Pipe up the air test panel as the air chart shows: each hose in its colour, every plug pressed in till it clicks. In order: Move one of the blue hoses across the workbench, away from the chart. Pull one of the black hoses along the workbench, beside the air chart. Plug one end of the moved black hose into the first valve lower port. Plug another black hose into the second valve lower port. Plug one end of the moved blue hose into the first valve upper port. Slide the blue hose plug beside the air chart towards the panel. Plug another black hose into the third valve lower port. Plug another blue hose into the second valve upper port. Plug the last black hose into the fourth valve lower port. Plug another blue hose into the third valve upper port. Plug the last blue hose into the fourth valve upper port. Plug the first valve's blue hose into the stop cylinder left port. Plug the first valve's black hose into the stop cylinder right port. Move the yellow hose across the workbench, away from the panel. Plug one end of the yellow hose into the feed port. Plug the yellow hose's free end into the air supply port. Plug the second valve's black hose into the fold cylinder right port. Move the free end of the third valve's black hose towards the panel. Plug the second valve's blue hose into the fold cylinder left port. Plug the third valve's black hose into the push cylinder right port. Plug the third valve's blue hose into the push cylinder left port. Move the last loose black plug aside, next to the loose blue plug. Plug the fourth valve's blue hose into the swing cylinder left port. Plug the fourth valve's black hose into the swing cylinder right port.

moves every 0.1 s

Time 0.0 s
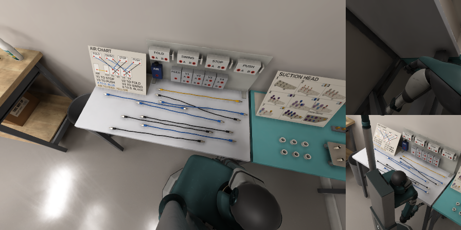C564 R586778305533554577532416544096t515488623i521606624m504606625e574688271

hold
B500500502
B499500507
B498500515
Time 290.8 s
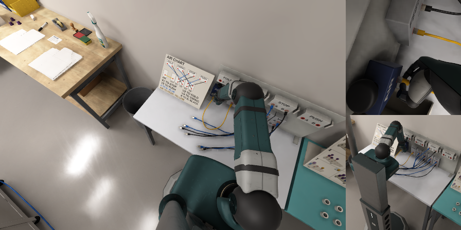C564 R580731404470556577550578462001t515535606i518557607m506545562e571608323

R502497508
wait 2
R500498504t506515493
R499498501
R499499498500499500500
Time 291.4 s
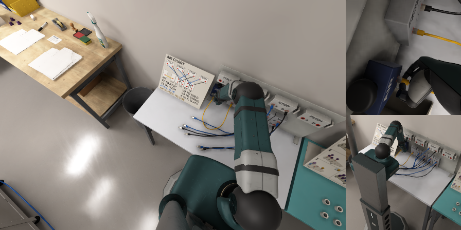C564 R580731404470556577550578462002t516535606i518557607m506545562e571607323

R499499497t504511494i502490495
Rt501504498i501496498
R499500498t499499500i500501500
Rt499497499i500503499
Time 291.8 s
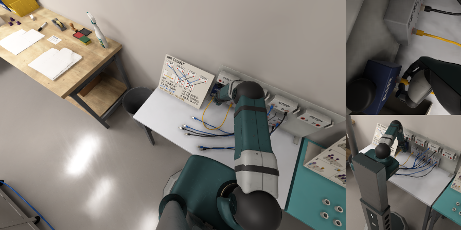C564 R580731403470556577550578462003t517533607i519558608m506545562e570607323

Rt499496499i499505499
Rt499494500i498509499m500499505
R500499500t500494501i499507501m500498507
Rt501498500i500503501m500499508
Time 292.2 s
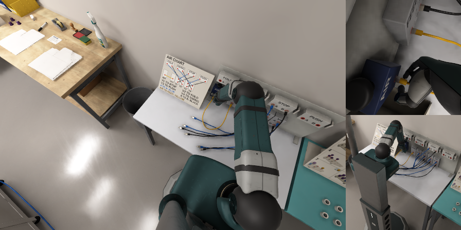C564 R579731403470556577550578462013t516527607i517566607m506544567e570607323

R500499500m500500506
R499498497m500500504
R497496493m500500503
R495491487500499500500m500500502
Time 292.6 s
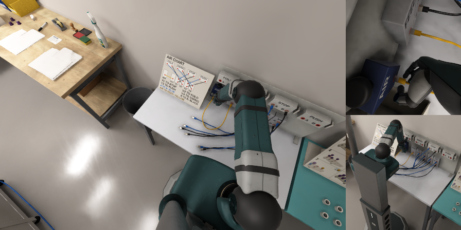C564 R579730401470556577550578463013t517527606i518566608m506543573e570605323

R493485481500498500500
R490479476501496499500
R487477473501493498500
R485484473501488495500
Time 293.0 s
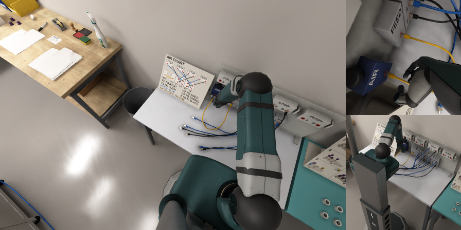C564 R575722392467556576554577466013t517527606i518566608m506543574e569592321

R483493474502483493500
R481501475503477490500
R479505474503473488500
R478507474504472486500
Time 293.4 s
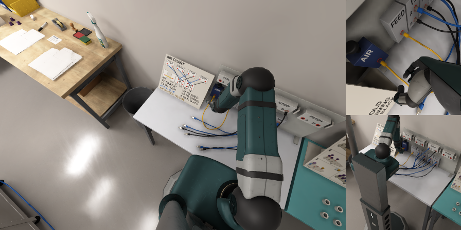C564 R567721380453559565571569489013t517527606i518566608m506543574e566588320

R478507474504472486500
R478507474504473486500
R478506476504474486500
R478506476504474486500
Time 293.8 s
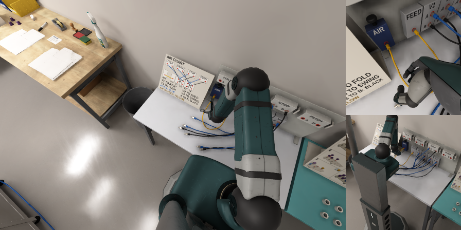C564 R559724370444566550581555519013t517527606i518566608m506543574e563589321

R478506475505473485500
R478506474505472484500
R478506475505473484500
R477507476505474485500
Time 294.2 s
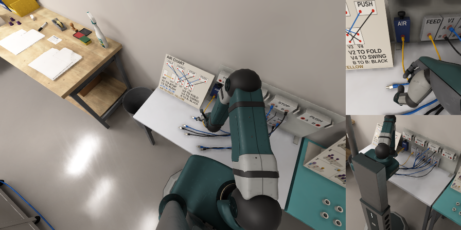C564 R549727357444578530575531558013t517527606i518566608m506543574e558591322

R477507476505475485500
R476510473505474485500
R474512472506474485500
R474515471505476487500
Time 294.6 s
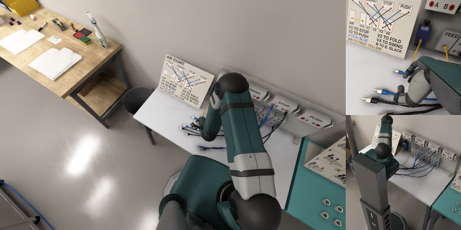C564 R540732346455588517552511585013t517527606i518566608m506543574e551597322

R476514474505479489500
R482511480504484492500
R487508486502489494500
R493504493501494497500
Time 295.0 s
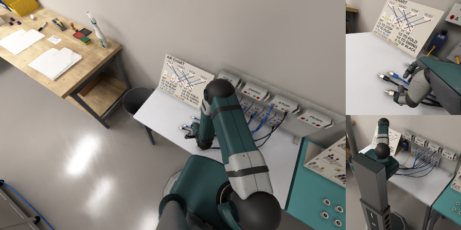C564 R533737337463592511531501595013t517527606i518566608m506543574e544603322

hold
R499500500
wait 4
R499500500
hold
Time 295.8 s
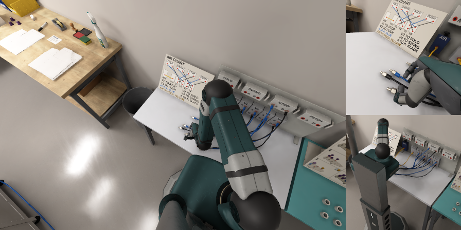C564 R532737337464593511529500596013t517527606i518566608m506543574e543604322

hold
hold
R494501504501500501500
R486502509501499503500
